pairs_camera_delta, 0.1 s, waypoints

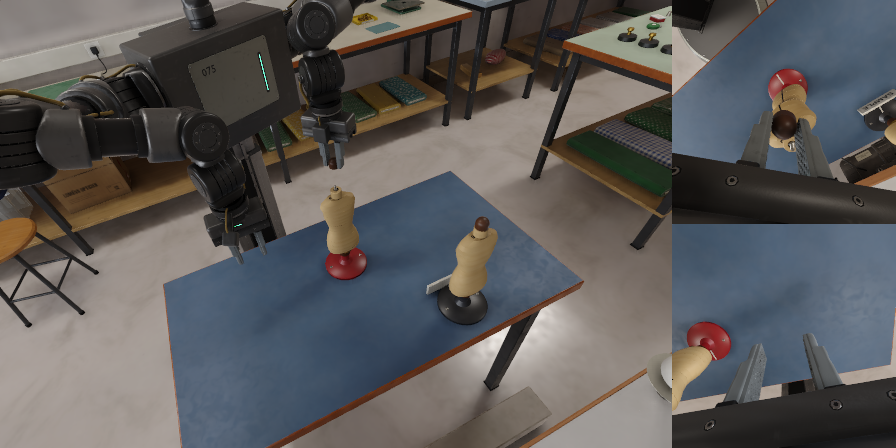R -180 62 756, 11 70 71, -90 37 -22, 41. L -6 -148 840, 11 70 71, 90 24 -37, 25. Base. Camera 809, -11 -70 -71

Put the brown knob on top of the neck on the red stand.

R: position x=+1 y=+0 z=+0 rotation rx=+0.5 ry=+0.4 rz=+0.3 | L: position x=+18 y=+14 z=-6 rotation rx=-0.2 ry=-1.5 rz=-1.5 grip=-9 | base forward=-1 left=+0 turn_left=+0.0
